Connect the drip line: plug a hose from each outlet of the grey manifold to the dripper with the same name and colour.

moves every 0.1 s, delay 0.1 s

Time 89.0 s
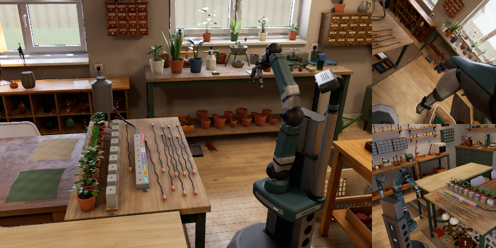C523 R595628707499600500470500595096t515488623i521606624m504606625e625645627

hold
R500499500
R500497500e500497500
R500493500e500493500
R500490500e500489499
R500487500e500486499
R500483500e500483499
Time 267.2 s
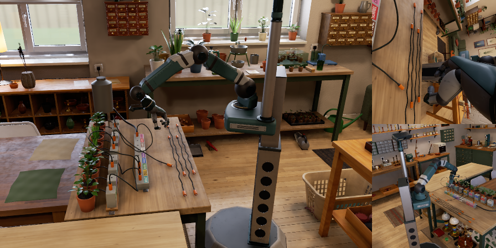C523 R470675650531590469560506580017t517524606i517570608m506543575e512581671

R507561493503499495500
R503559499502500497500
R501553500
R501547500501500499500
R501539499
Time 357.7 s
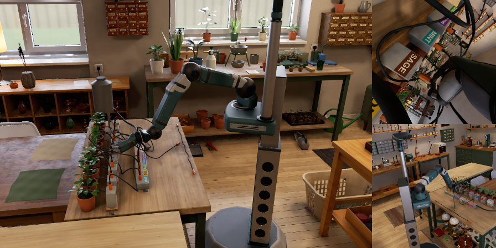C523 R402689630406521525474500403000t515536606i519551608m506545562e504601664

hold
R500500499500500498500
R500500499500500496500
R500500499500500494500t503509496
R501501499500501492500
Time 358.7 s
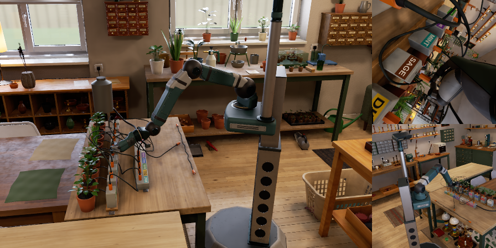C523 R403690629409533526473504404000t515536606i519551608m506545562e505597664

R500503500
R500504500
R500505500
Ri502491494
Rt503511494i502489492m500500501
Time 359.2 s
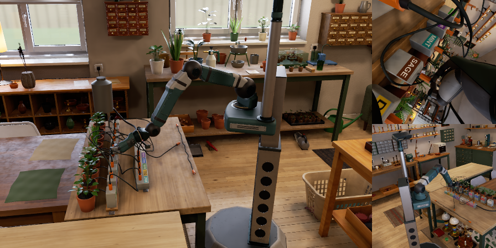C523 R403692629409533526473503404000t515536606i519551608m506545562e505599664

Rt504513493i503488491
Rt504515492i503486490
R501504501t504516491i503485489
R502507501t504515492i503486490
R502511501t504514493
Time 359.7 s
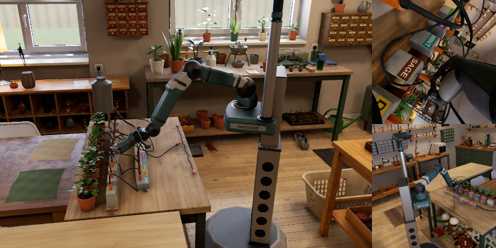C523 R403692629409533526473503404000t515537606i519551608m506545563e505599664

R502514501t504513493i503487491
R502516502i503488491
R502518502500500499500t504512494i503488492
R501520502
hold
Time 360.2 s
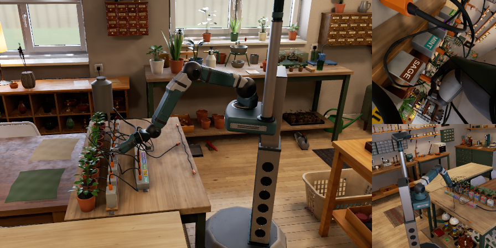C523 R403693630409532526473502404000t514537606i519552608m506545563e504600664

hold
Ri503488492
hold
hold
R501505501t504510495i502490493
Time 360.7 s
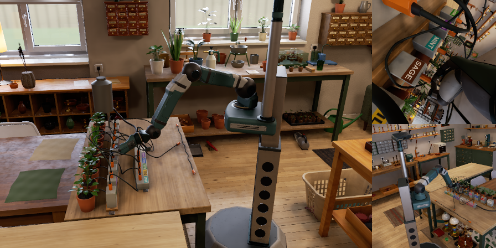C523 R403694630409533526473502404000t514537606i519552608m506545563e504601664

R500496500t504503498i501499496m500500502
R505494498t503493500i499512499m500499505
R511492497500499501500t502488501i498518500m500500508
R518490495500498501500t500487501i497517501m500500506
R519487495500498500500t500492500i498509500m500500506
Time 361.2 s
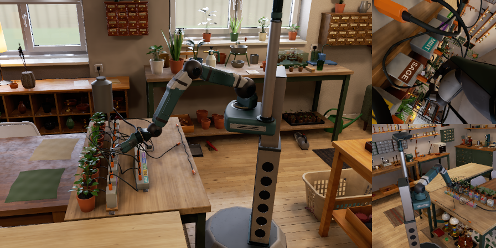C523 R407691628409533525475503403015t517526607i518567608m506545570e506596663

R513478497t500497500m500499504
R505469499
R500462500
R499459501
R500464501
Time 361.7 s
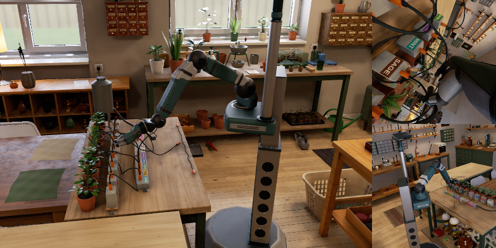C523 R410677627409534524476503403018t517524606i517570607m506544574e511586665

R500472501
R500485501
R500495501
hold
hold
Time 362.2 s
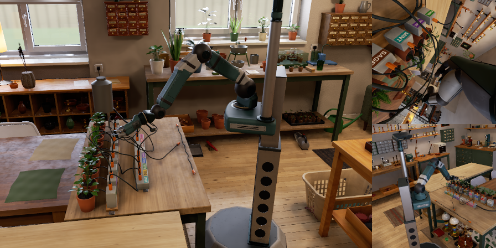C523 R410667627409534524476503403018t517524606i517570607m506544574e516578667

hold
hold
hold
hold
hold
